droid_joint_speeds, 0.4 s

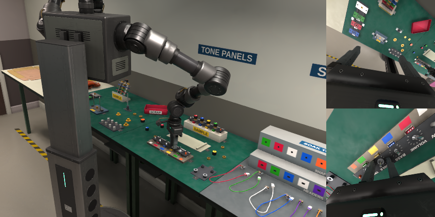R joints 42 58 -99 115 -49 -41 -4, 261 -352 45, 0 0 -100, 68 73 0, 33. L joints 131 35 -133 83 -78 35 130, 564 386 521, 0 0 -100, 0 -100 0, 110. Torso joints 931. Base. Camera -901 -885 778, 82 43 -38, 47 -88 3

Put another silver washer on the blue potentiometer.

[0.10, 0.26, 0.04, 0.33, -0.20, 0.02, 0.13, 0.70, 0.00, 0.00, 0.00, 0.01, 0.00, 0.00, 0.01, 0.00, 0.000, 0.000, 0.000, 0.000]
